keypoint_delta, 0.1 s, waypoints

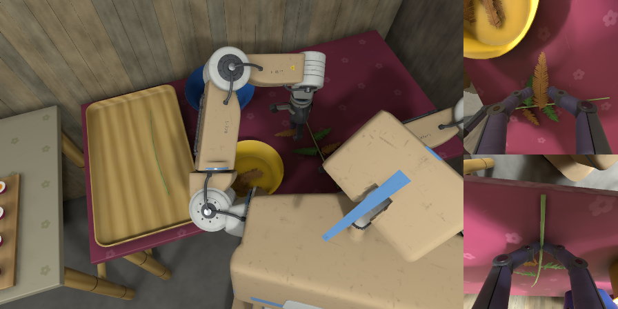R 260 932 457, -14 91 39, -95 0 -33, 0, tips 0 -7 146, 0 9 146. L 151 857 550, -1 100 -4, -12 4 99, 20, tips 0 18 146, 0 -19 147. Base. Camera 949, -5 88 48, 100 6 0

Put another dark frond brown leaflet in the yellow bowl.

R500500500496500499505500502t500506497i500490496 L465486470495501478495500506t500494498i500512496 B500500500
